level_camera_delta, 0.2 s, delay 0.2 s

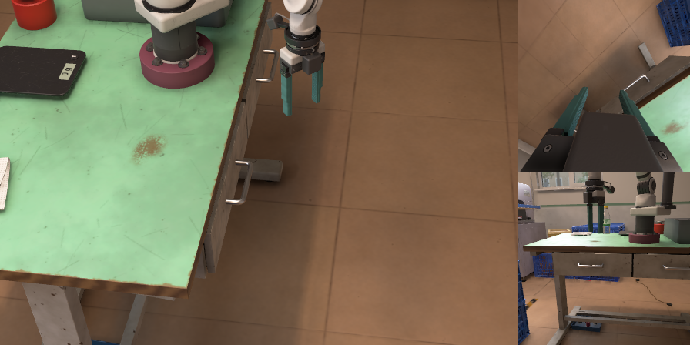R 46 1108 1354, -1 100 -2, -83 -2 -56, 60. Camera 1965, -3 69 72, 100 4 0

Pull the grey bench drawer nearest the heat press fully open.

R462533502491526509480
